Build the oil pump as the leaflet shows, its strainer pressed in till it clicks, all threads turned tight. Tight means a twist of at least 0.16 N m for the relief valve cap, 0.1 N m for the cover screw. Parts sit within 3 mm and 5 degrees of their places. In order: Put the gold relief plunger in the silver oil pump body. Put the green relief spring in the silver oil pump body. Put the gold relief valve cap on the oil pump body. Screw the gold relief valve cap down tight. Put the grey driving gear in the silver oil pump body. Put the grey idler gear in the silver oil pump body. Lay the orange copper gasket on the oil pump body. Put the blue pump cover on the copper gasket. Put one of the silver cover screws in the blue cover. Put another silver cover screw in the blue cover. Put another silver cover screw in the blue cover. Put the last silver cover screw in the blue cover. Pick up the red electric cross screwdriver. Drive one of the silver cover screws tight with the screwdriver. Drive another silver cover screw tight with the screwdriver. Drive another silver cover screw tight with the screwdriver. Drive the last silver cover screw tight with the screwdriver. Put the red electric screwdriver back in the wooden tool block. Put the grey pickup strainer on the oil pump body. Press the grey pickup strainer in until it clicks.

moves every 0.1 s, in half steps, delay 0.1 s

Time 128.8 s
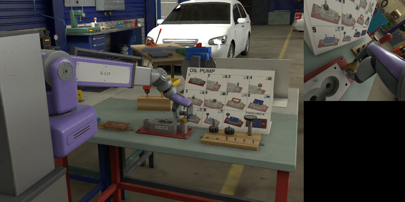C515 R533618615500600500600500499012t515525622i515568623m506536587r492531578l482532570e491562592

R498500499t502515496i502487497m500498496r500499496l501499497
R498500499500508500500t502519494i503483496l502499496
R498498499500518500500m500498496r500499496l502500496
R500498500500526500500i502483496m500498496r500499496l502500496
R500498500500528500500m500498496r500499496l501499496
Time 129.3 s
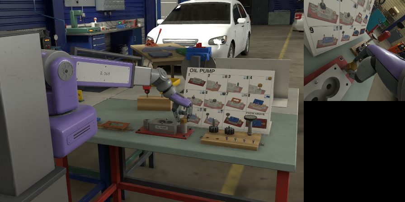C515 R533618615500600500600500492008t514527621i516567623m506534583r492530574l483531566e490562593

R500498500500528500500m500499496r500499496l501499496
R498498499500528500500t505517495m500499496r500499496l500499496
R499498497500524500500t507516495m500499496r500499496
R499498497500518500500m500499496r500499496l500500497
